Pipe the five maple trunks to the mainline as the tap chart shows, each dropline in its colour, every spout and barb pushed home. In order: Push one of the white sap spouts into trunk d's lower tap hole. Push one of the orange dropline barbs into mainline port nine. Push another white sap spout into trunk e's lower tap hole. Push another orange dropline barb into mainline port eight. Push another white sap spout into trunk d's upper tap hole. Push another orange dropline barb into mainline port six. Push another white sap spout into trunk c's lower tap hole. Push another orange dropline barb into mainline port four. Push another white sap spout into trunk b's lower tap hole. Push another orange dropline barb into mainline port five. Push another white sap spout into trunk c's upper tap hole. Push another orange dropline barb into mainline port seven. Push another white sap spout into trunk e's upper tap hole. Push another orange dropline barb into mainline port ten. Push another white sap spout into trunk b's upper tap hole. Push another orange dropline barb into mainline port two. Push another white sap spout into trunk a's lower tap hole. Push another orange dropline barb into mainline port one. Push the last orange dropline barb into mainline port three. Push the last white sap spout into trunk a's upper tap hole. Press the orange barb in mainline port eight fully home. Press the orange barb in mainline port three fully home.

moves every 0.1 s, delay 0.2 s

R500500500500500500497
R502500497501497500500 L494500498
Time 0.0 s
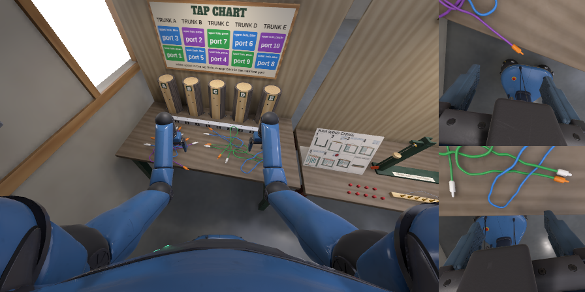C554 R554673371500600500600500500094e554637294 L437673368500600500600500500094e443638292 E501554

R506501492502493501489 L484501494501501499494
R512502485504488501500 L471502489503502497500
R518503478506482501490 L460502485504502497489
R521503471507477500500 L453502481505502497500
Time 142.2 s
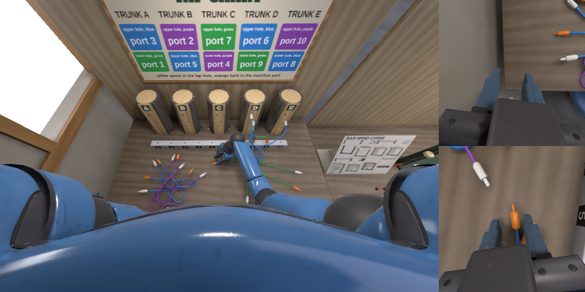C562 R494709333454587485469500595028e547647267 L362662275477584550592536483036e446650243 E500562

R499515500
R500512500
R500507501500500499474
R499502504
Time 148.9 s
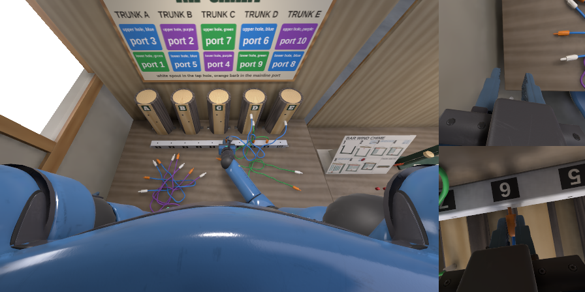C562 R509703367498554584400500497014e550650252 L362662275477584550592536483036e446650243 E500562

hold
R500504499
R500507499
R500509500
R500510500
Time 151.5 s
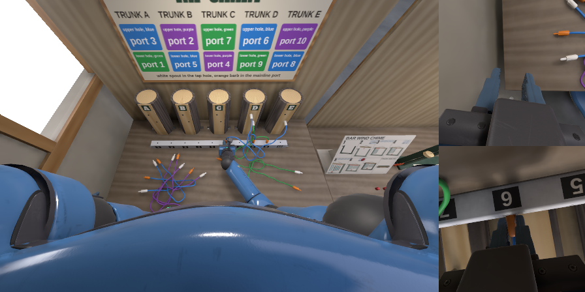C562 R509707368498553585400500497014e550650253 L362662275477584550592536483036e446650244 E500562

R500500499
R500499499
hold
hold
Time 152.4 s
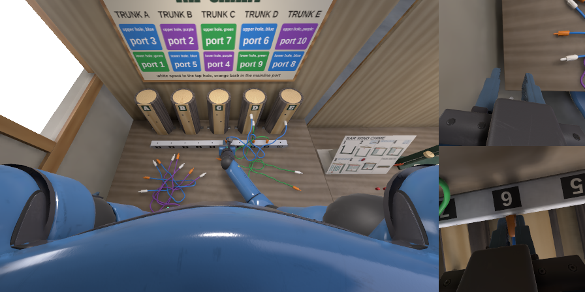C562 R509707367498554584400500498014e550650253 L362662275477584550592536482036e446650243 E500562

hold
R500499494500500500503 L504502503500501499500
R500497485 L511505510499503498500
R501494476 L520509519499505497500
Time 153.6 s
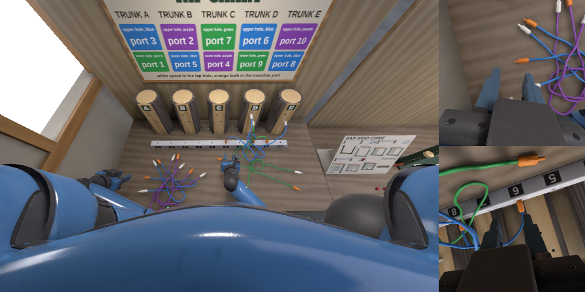C562 R513695338499556583401488507034e567648232 L384674299499588548590521463036e453650240 E500562

R525488475496519519500 L547517530498509493500
R527490481495520517500 L551517526499509493500
R528493487494521515500 L554517521499509494500
R529495492494522513500 L554519516499509494500
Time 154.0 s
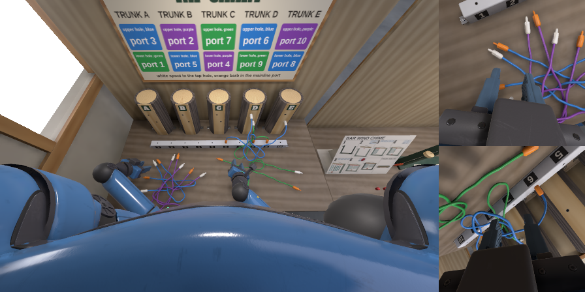C562 R525688322504563578417459537036e578644222 L406683316515588544585510449036e453650237 E500562

R530496495495522511500 L553521511499508494500
R532497498494522510500 L545525507499506495500
R534496500494522510500 L533530504500504496500
R535495501494522510500 L520529504500503497500
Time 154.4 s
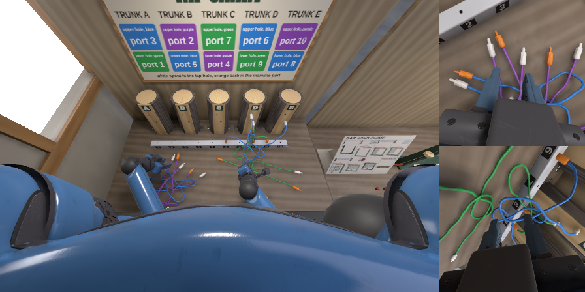C562 R538686319515571569443450565036e578642216 L429692323528588539579503439036e454649232 E500562

R535495501494523510500 L510522504
R537493502495523510500 L505513503
R539493502495523511500 L502505501
R542492502496524512500
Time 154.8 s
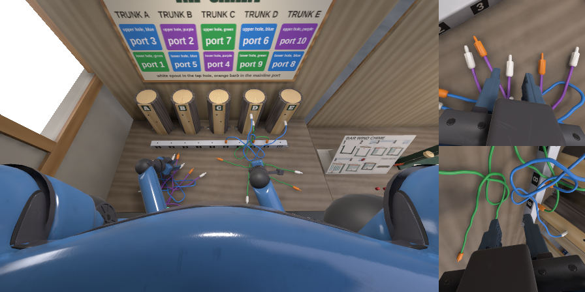C562 R554684320524580554477450584036e567643213 L437703324532587538577500436036e453649230 E500562

R544492500496524513500
R547491497498524513500
R550491495500524514500
R554491493501524514500
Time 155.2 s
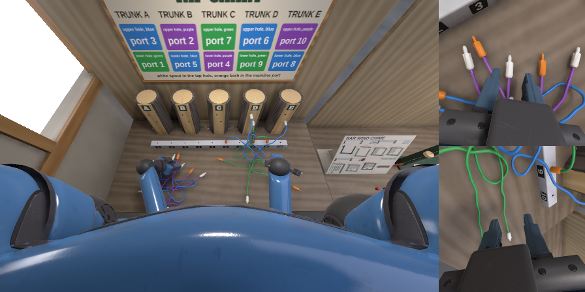C562 R573680321525588540518455588036e554646218 L437703324532587538577500436036e453649230 E500562

R560490493503524514500
R561489488505523513500
R558489477507522512500
R553489466508521510500
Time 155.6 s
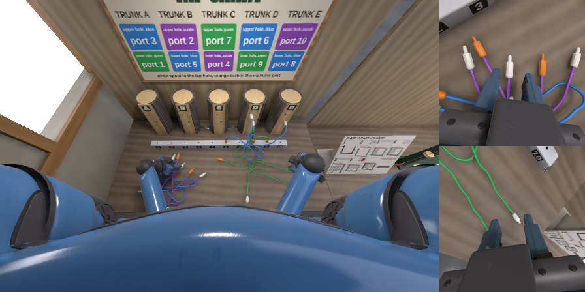C562 R597676318518592535557461572036e547649232 L437703324532587538577500436036e453649230 E500562

R549487459508519508500
R545485456509517506500
R542484455509516505500
R537484457508514503500
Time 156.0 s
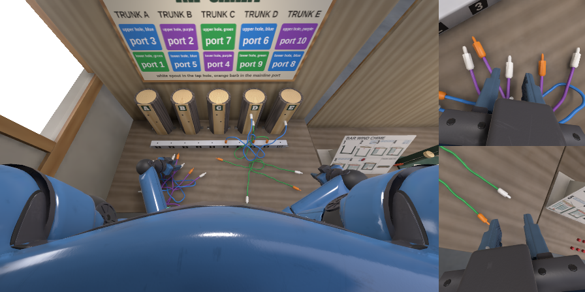C562 R618671305515590541579465550036e548650241 L437703324532587538577500436036e453649230 E500562

R529485463506511502500
R520487471504508501500
R512491481503505500500
R507495490502503500500
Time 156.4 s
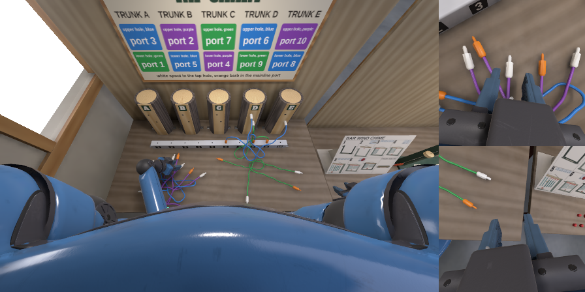C562 R635664285519585549590465526036e553650245 L437703324532587538577500436036e453649230 E500562

R502498496
hold
R500500500
hold
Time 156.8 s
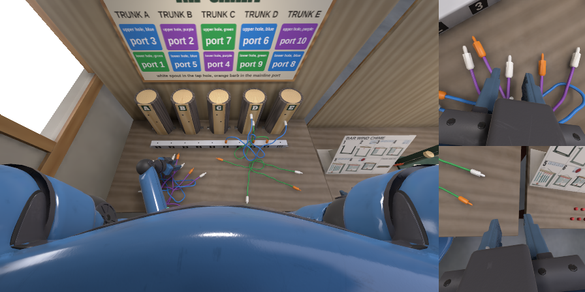C562 R638662281521584551591464522036e556650246 L437703324532587538577500436036e453649230 E500562

L501503501500499500496
L503510502500498500500
L504517503500496500492
L505521504500495500500
L504522503500496500500
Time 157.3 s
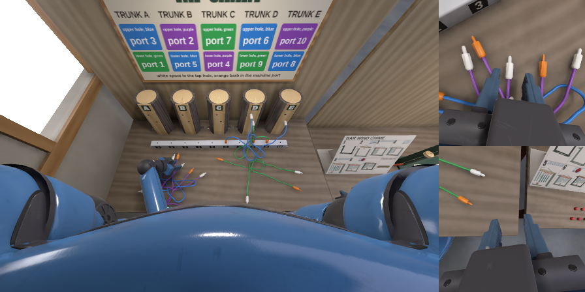C562 R638662281521584550591464522036e556650246 L438705325531587538578500437032e453649230 E500562

L502519501
L501515500
L500511500
L499508500501500500473
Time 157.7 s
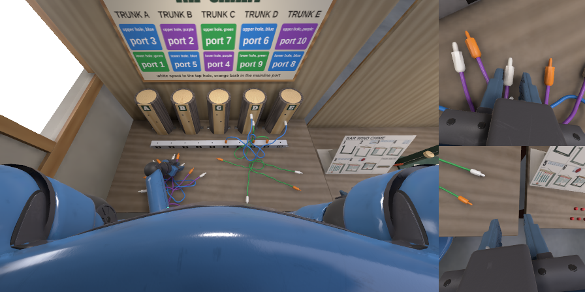C562 R638662281521584550591464522036e556650245 L439715326529587540581500441028e452649230 E500562

L497503502
L497501502
hold
hold
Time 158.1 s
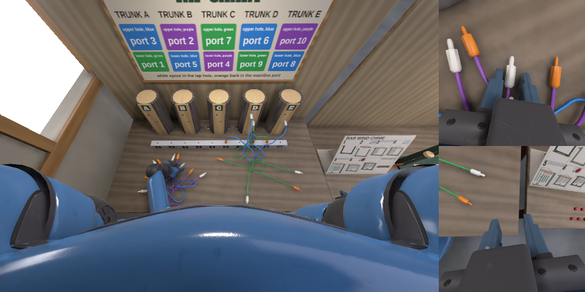C562 R638662281521584550591464522036e556650246 L439718327529586541581500441028e452649231 E500562

hold
hold
hold
hold
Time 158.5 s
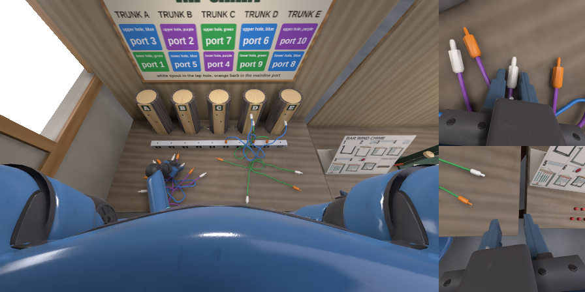C562 R638662281521584550591464522036e556650245 L438718327529586541581500441015e452649231 E500562

hold
L500489500
L500479500499499500500
L498471501498496495500
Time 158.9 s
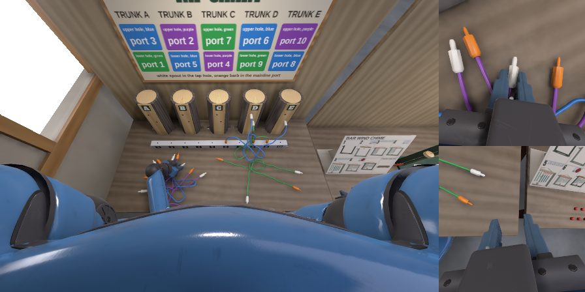C562 R638662281521584550591464522036e556650246 L438718327529586541581500441015e452649231 E500562

L495466502496492489500
L492460504493487483500
L491456504491483479500
L491453504491483480500
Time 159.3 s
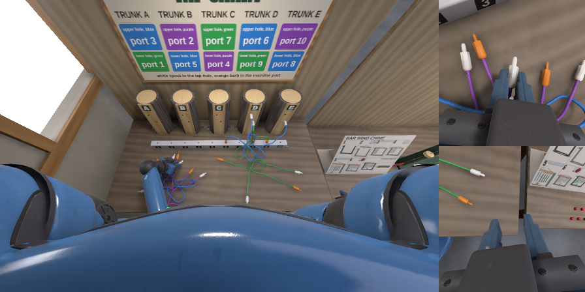C562 R638662281521584551591464522036e556650246 L437706327533585540584492447015e452650232 E500562

L491451503492485482500
L491449501496486485500
L492448500500487489500
L493447498504489493500
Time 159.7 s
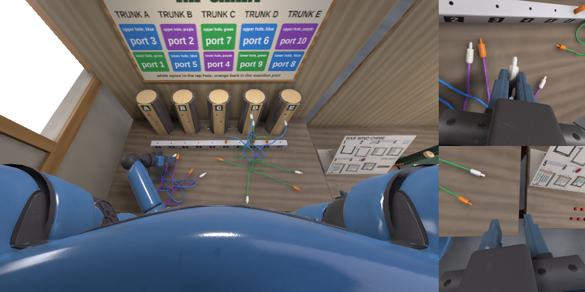C562 R638662281521584550591464522036e556650245 L434686328547578541588462471015e450650238 E500562

L494447497507491496500
L494447496508492497500
L495446496509494497500
L496446497510498497500
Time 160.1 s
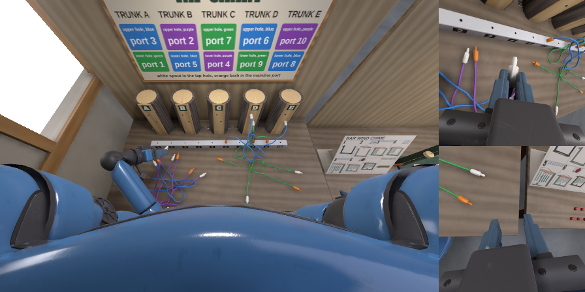C562 R638662281521584550591464522036e556650246 L430663327548570553587453484015e450650239 E500562

L498446496510502497500
L500446496512505496500
L501446496513508495500
L502445495515511495500
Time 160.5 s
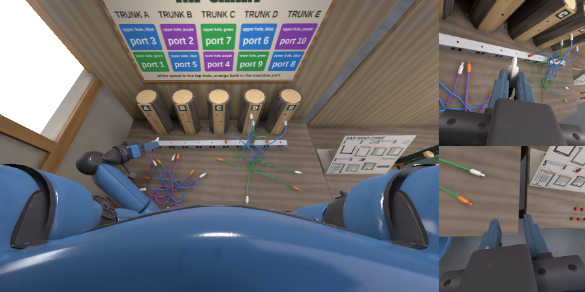C562 R638662281521584551591464522036e556650246 L428639325548560564585452481015e447650243 E500562

L503445495517513494500
L504446494516515494500
L504447494515517496500
L504451494514515496500
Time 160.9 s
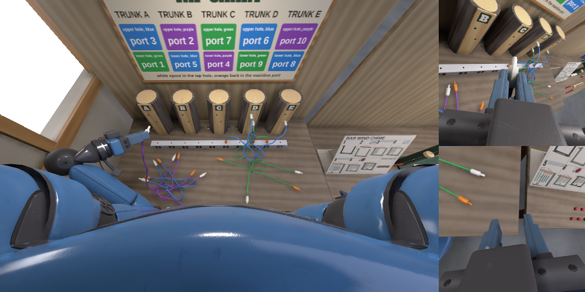C562 R638662281521584550591464522036e556650246 L430615323562541567577453458015e437650251 E500562

L503456495513512496500
L502467496511508497500
L502479497507505497500
L501489498504502498500
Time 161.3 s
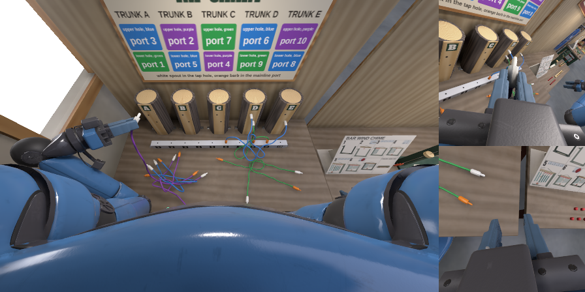C562 R638662281521584550591464522036e556650245 L431593320577524559563461433015e423646260 E500562

hold
hold
hold
L500500501
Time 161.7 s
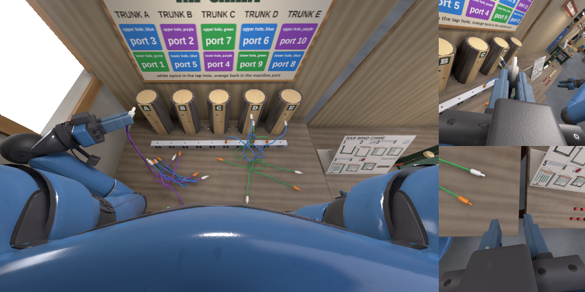C562 R638662281521584550591464522036e556650246 L431588319580518557559465427015e420645262 E500562

hold
hold
hold
hold
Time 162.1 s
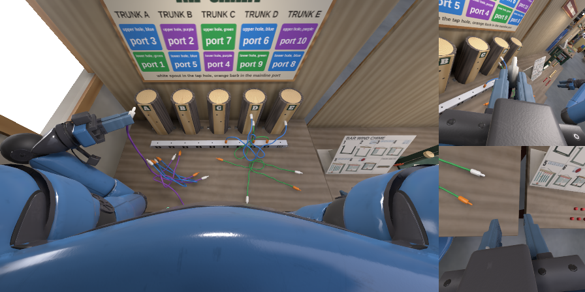C562 R638662281521584550591464522036e556650245 L432588320580518557559465428015e420645262 E500562

L501504499501500502500
L501503499502500503500
L501483499503500504500
L501467499503500504500
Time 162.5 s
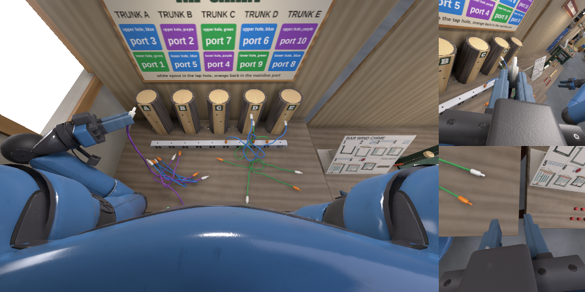C562 R638662281521584550591464522036e556650246 L432589319580519557560466427015e420645261 E500562

L501485499503500504500
L502508499503501503500
L502493499503501503500
L502471499503500504500
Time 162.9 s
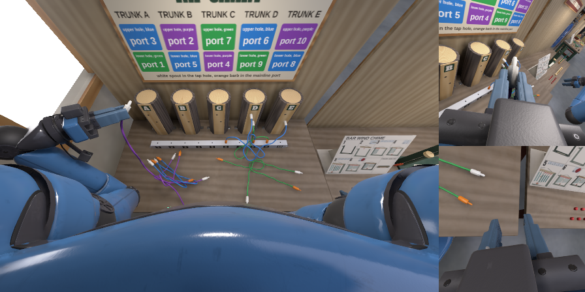C562 R638662281521584550591464522036e556650245 L432582319579521558562473426015e414641266 E500562

L501486499503500504500
L501508499503501503500
L501493499503500503500
L502470499503500504500
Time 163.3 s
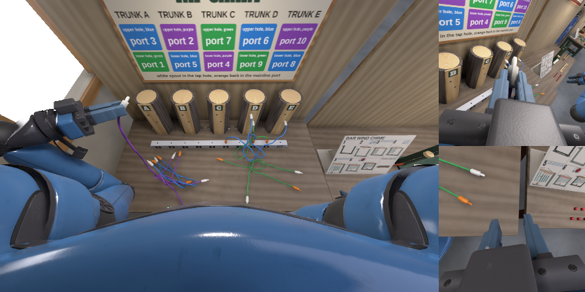C562 R638662281521584550591464522036e556650246 L433577319578523558563480425015e409639269 E500562

L501485499503501505500
L501508500503501504500
L501494499503500503500
L502471499503500504500
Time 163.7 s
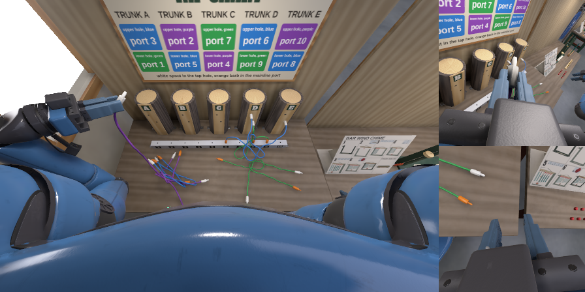C562 R638662281521584550591464522036e556650246 L433572318577525559563487423015e405635272 E500562

L501485499503500505500
L501508499503501504500
L501493499503501503500
L502470499502500504500
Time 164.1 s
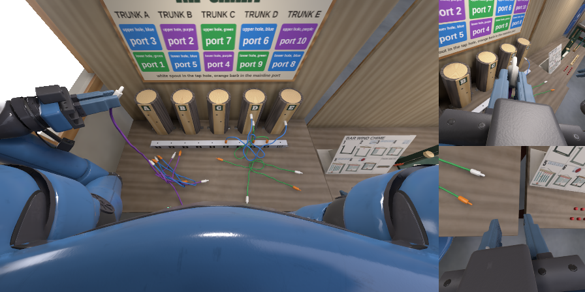C562 R638662281521584550591464522036e556650246 L434568318575527560563495423015e400631276 E500562

L501485499502500504500
L501508499503501503500
L501494499503501503500
L501471499503500504500
